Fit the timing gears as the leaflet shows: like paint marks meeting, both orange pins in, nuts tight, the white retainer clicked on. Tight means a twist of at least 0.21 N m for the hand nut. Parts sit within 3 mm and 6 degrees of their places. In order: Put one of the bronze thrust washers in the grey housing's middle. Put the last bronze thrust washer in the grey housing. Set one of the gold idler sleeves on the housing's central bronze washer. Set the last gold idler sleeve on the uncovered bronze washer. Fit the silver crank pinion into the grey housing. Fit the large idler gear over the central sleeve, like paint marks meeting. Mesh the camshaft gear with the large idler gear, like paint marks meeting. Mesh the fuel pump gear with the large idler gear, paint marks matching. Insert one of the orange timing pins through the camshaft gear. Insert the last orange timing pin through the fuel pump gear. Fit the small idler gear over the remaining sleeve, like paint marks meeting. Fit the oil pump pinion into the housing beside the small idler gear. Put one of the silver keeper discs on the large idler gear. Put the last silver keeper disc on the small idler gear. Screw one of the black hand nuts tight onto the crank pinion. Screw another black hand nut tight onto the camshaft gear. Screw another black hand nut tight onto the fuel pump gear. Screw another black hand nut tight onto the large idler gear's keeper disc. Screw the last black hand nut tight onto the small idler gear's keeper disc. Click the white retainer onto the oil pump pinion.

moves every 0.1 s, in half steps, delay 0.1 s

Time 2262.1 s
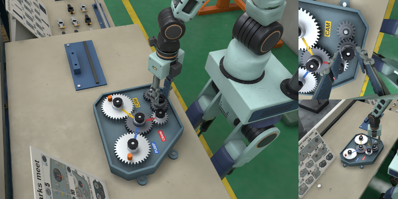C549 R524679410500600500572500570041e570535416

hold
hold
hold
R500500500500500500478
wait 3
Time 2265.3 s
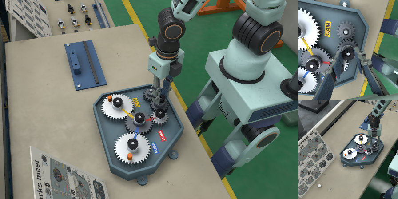C549 R524679410500600500572500570032e570535416

hold
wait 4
R500500500500500500514
R500500500500500500509
hold
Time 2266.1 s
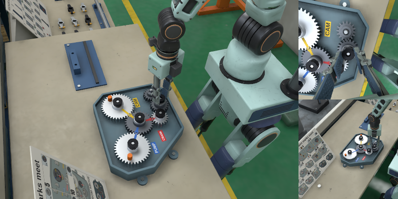C549 R524679410500600500572500570033e570535416

hold
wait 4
R500500500500500500478
hold
hold
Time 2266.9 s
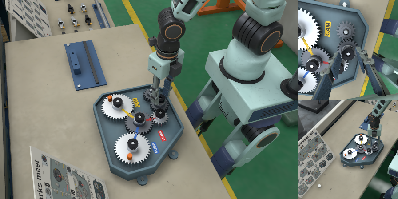C549 R524679410500600500572500570040e570535416

hold
hold
hold
hold
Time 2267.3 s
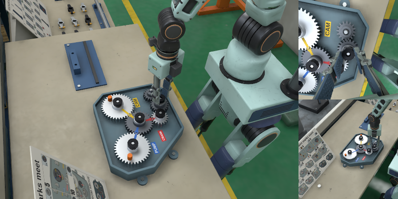C549 R524679410500600500572500570031e570535416

hold
hold
hold
hold
R500500500500500500514
R500500500500500500509
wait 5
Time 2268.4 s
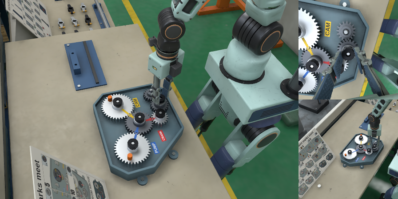C549 R524679410500600500572500570037e570535416

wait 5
R500500500500500500478
hold
hold
hold
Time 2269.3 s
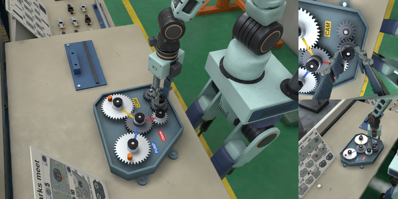C549 R524679410500600500572500570033e570535416

hold
hold
hold
hold
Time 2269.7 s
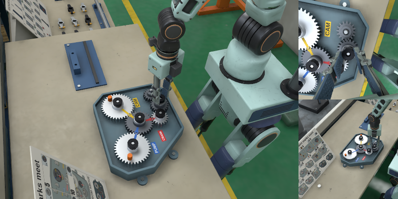C549 R524679410500600500572500570031e570535416

hold
hold
hold
R500500500500500500515
R500500500500500500509
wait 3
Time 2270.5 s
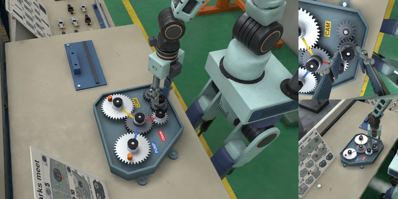C549 R524679410500600500572500570040e570535416

hold
hold
hold
R500500500500500500478
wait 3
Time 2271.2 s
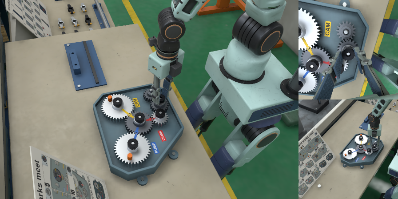C549 R524679410500600500572500570032e570535416

hold
hold
hold
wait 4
R500500500500500500514
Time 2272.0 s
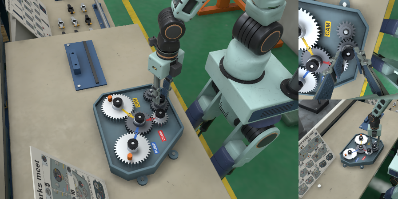C549 R524679410500600500572500570031e570535416

R500500500500500500509
hold
hold
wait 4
R500500500500500500478
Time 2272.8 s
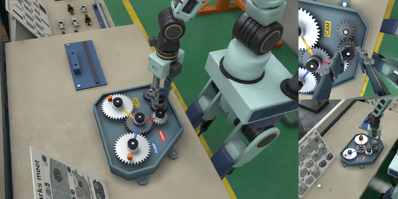C549 R524679410500600500572500570041e570535416

hold
hold
hold
hold
